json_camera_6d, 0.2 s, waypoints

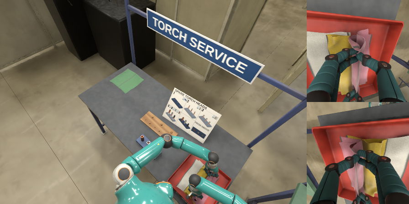R 281 613 1103, 19 71 68, -68 -40 61, 0, tips 0 -5 142, 12 7 144, -12 6 144. L 406 511 1173, 19 72 67, 68 39 -61, 0, tips 0 5 142, 12 -7 145, -12 -6 144. Base. Camera 2166, 0 -58 -82
{"right": {"position": [0.281, 0.613, 1.103], "rotation": [-0.707, 0.579, -0.406, -0.681, -0.404, 0.610], "gripper": 0.000, "thumb": [0.000, -0.005, 0.142], "index": [0.012, 0.007, 0.144], "middle": [-0.012, 0.006, 0.144]}, "left": {"position": [0.406, 0.511, 1.173], "rotation": [0.706, -0.572, 0.418, 0.683, 0.394, -0.615], "gripper": 0.000, "thumb": [0.000, 0.005, 0.142], "index": [0.012, -0.007, 0.145], "middle": [-0.012, -0.006, 0.144]}, "base": [0.000, 0.000, 0.000]}

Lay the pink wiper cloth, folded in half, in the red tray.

{"right": {"position": [0.274, 0.614, 1.116], "rotation": [-0.707, 0.579, -0.406, -0.686, -0.422, 0.593], "gripper": 0.000, "thumb": [0.000, 0.011, 0.133], "index": [0.012, -0.007, 0.138], "middle": [-0.012, -0.008, 0.138]}, "left": {"position": [0.399, 0.512, 1.186], "rotation": [0.705, -0.573, 0.418, 0.688, 0.411, -0.598], "gripper": 0.000, "thumb": [0.000, -0.011, 0.132], "index": [0.012, 0.008, 0.138], "middle": [-0.012, 0.007, 0.138]}, "base": [0.000, 0.000, 0.000]}
